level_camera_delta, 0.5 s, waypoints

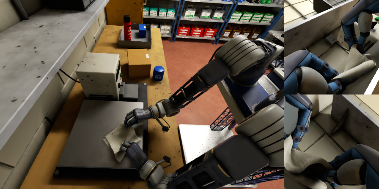R -38 525 276, -74 62 -25, -59 -78 -19, 0, tips 13 35 105, 18 45 106, 4 42 105, -11 38 102. L -38 532 190, -57 62 54, 45 79 -42, 0, tips 14 -26 103, 18 -38 104, 4 -38 105, -11 -38 102. Camera 618, 4 75 66, 100 -5 0

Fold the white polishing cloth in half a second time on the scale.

R500500500t506543471i496471484m501488493r500500500 L500500500500500500529t499509501i500475501m500476499r500482500
